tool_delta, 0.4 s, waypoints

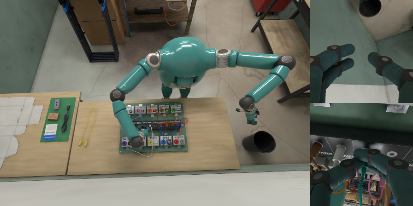R -82 1065 242, 13 82 56, -98 19 -6, 0, tips 0 -4 142, 12 -3 143, -12 16 147. L 647 933 265, 62 77 -17, 43 -15 89, 18, tips 0 18 145, 12 -17 146, -12 -18 147. Base. Camera 1951, -1 93 38, 100 1 0

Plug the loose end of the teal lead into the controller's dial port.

R506502511500500500500t500524484i500483490m500471486 L500499500500500500501t500500500i500500500m500500500 B500500500
